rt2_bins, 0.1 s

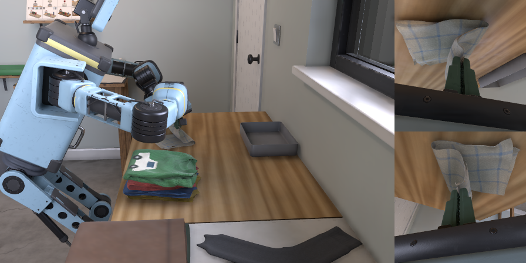R 446 -65 84, 12 57 -81, -90 -28 -34, 2. L 425 17 80, 43 -37 -82, 89 29 34, 3. Base. Camera 268 -1474 602, 17 92 -36, 98 -18 0

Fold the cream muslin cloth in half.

0 129 128 129 128 128 130 255 129 129 130 128 128 129 243 128 128 128
